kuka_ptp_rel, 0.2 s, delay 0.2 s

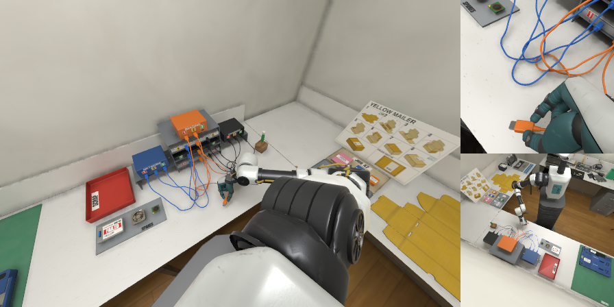R joints -33 55 123 55 -53 27, 267 -301 75, -31 35 -89, 95 11 -29, 6, tips 17 31 124, 16 59 126, 7 45 63, -10 43 56, -22 42 51. Torso joints 448. Base. Head -50 48. Camera 40 -66 748, 43 -51 -75, -77 -64 0

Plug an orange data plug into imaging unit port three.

PTP_REL {A1 -1.81, A2 -0.26, A3 1.94, A4 -8.56, A5 0.97, A6 10.36}
GRIP(0.0)
